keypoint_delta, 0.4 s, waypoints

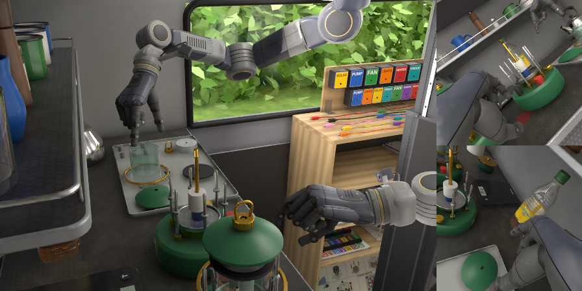R -164 326 825, 14 98 -11, -44 -3 -90, 62, tips 15 -5 125, 15 99 126, 6 44 74, -10 40 66, -21 39 60. L 131 415 577, -64 77 6, 76 64 -7, 29, tips 15 -16 124, 15 -77 125, 6 -44 74, -10 -40 66, -21 -39 59. Base. Camera 503, 0 40 92, 100 0 0

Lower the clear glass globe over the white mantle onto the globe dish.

R465541613538493449473497492t500500500i500500500m500500500r500500500l500500500 L500500500496497501503503500t500500500i500500500m500500500r500500500l500500500 B500500500
